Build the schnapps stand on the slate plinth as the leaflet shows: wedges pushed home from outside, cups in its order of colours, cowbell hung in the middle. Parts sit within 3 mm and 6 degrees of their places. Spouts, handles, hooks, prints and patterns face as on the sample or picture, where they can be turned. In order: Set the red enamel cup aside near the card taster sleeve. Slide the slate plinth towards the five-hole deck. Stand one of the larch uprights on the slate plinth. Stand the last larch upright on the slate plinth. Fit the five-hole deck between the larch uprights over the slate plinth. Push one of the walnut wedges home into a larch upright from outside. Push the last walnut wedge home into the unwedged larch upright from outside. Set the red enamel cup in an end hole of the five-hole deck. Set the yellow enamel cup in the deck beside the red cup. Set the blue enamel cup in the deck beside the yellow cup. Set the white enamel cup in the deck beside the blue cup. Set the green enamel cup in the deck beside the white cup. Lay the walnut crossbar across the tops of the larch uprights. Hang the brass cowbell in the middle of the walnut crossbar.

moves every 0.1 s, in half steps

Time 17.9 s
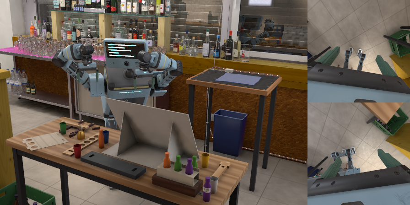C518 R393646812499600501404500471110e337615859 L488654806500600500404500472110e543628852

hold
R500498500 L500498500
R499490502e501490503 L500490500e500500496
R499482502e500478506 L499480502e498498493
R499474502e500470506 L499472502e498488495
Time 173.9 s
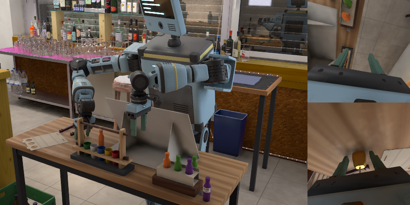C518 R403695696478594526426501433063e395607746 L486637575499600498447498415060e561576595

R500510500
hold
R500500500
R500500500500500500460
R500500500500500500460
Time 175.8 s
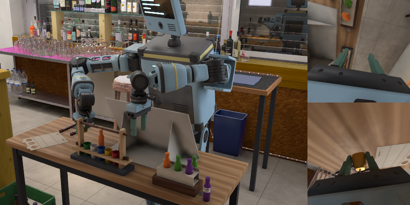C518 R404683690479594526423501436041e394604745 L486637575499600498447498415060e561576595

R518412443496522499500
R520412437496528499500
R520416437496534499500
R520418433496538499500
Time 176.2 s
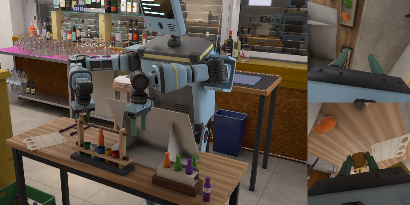C518 R408664676486595527411500455041e394599735 L486637575499600498448498415060e561576595

R520422433496540499500
R520424428497540497500e507470434
R520428426499540497500e511468433
R523432421498542499500e517472425
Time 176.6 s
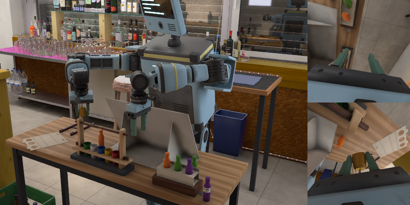C518 R413647660496596528401500484041e395593721 L486637575499600498447498415060e561576595

R524444417501544498500e522468423
R524458411501544498500e528466417
R525466404501546498500e534474413
R529488404503546499500e541492411
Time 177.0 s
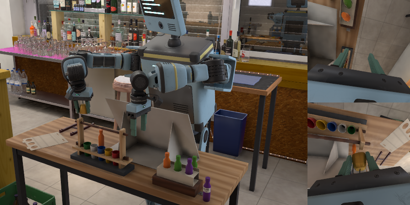C518 R418639640507595529402502519041e401587703 L487637575499600499447498415060e561576595

R534506404504544500500e549506408
R537520405504540500500e557514411
R541540411504536500500e561524415
R544556427504526500500e558532428
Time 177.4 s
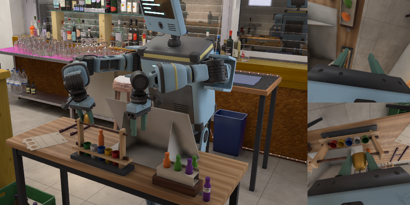C518 R426643622516594530410501544041e414590683 L487637575499600498447498415060e561576595

R543570444502518501500e550540444
R538580474e526542472
R533576498500502500500e507538494
R522558511e495528507
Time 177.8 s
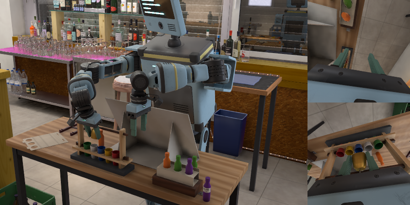C518 R435660615518594530414500552041e421598675 L486637575499600499447498415060e561576595

R512534513e492516510
R503514508
R503506503500500500500
hold
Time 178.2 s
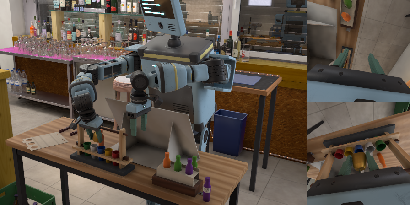C518 R436663617518594529414500552041e420600676 L487637575499600498447498415060e561576595

hold
hold
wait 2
R500500504
R503500508500502500500
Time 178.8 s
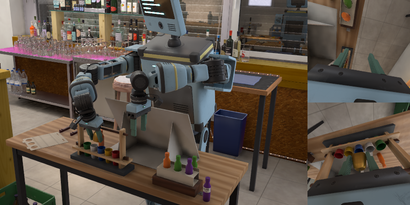C518 R436663617518594529414500552041e419600677 L487637575499600498447498415060e561576595

R506500513497502501500
R506500517497502501500
R509500516
R508500514
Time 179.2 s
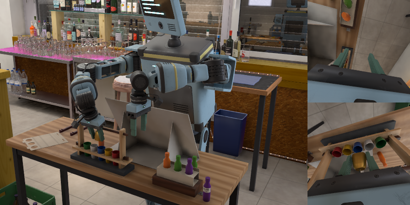C518 R438663621518594528415500553041e416600680 L486637575499600498447498415060e561576595

R506504511
R505506509
R504510506
R501512503
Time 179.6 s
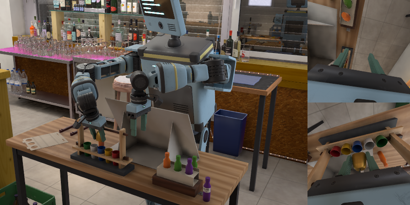C518 R439665622518594528415500553041e415601681 L486637575499600498447498415060e561576595

R500510500
R500506500
R500504500
hold
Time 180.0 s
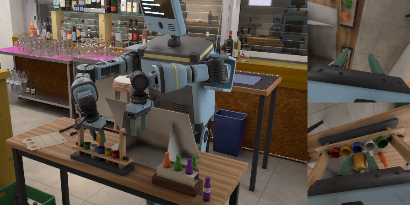C518 R439667622518594528415500553041e415602681 L487637575499600498447498415060e561576595

hold
R500500500500500500515
hold
hold
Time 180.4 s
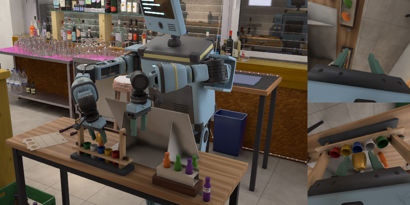C518 R439667622518594528415500553057e415602681 L487637575499600498447498415060e561576595

hold
R500498500
R497486497
R495470491
R490442481
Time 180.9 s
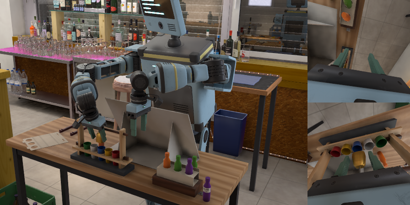C518 R438663621518594528415500553056e415600681 L486637575499600498447498415060e561576595

R486416475500500500540e512456485
R485396477500500500540e514444486
R489388483500500500540e516442487
R491392490500500500540
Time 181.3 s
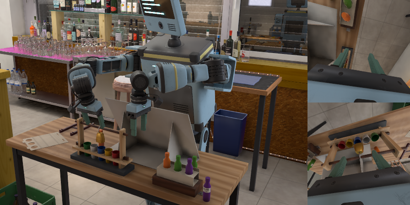C518 R435642617518594528415500553085e418589678 L487637575499600498448498415060e561576595

R492402493
R493432495
R495458496
R497482497
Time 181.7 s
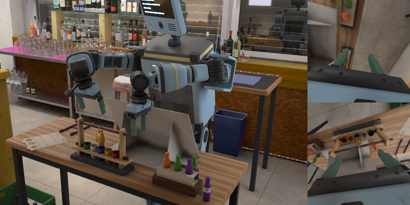C518 R434627616518594528415500553110e420582677 L487637575499600498447498415060e561576595

hold
R500500500
hold
hold
